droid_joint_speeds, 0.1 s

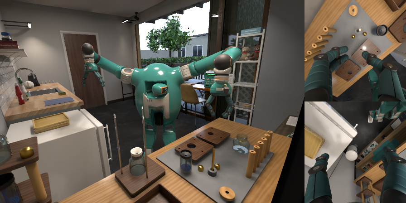R joints 74 126 -43 123 125 -99 -64, 249 -421 1158, 0 -1 -100, 0 100 -1, 126, tips 0 -75 146, 12 74 147, -12 74 147. L joints 114 79 -103 91 -70 75 -63, 514 344 1053, 13 -3 -99, -6 -100 3, 32, tips 0 25 144, 12 -25 146, -12 -24 146. Torso joints 481. Base. Camera 1194 141 1315, -95 -15 -28, -14 99 -5

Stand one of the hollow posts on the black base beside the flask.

[-0.01, -0.01, -0.01, 0.00, -0.01, 0.00, 0.01, 0.00, 0.000, 0.000, 0.000, 0.000, 0.000, 0.000, 0.000, 0.000, 0.000, -0.45, 0.06, 0.04, -0.44, 0.05, -0.38, -1.18, 0.77, 0.000, 0.000, 0.000, 0.000, 0.000, 0.000, 0.000, 0.000, 0.000, 0.003, 0.000, 0.000, 0.00]
